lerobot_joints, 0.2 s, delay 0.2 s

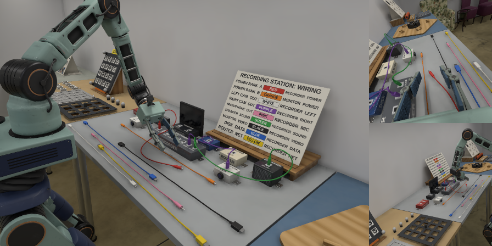R joints -21 50 -4 113 -59 60 -21, 440 -101 90, -1 -82 -56, -100 1 1, 60. Torso joints 369. Base. Camera -103 -822 533, 61 70 -37, 76 -64 3
{"j1.pos": -21.1, "j2.pos": 49.6, "j3.pos": -4.4, "j4.pos": 112.9, "j5.pos": -59.3, "j6.pos": 60.0, "j7.pos": -21.0, "grip.pos": 44, "t1.pos": 369.1, "forward.pos": 0.0, "left.pos": 0.0, "turn_left.pos": 0.0}

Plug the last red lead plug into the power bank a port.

{"j1.pos": -21.1, "j2.pos": 51.9, "j3.pos": -5.2, "j4.pos": 113.3, "j5.pos": -60.9, "j6.pos": 57.9, "j7.pos": -18.4, "grip.pos": 44, "t1.pos": 369.2, "forward.pos": 0.0, "left.pos": 0.1, "turn_left.pos": 0.0}
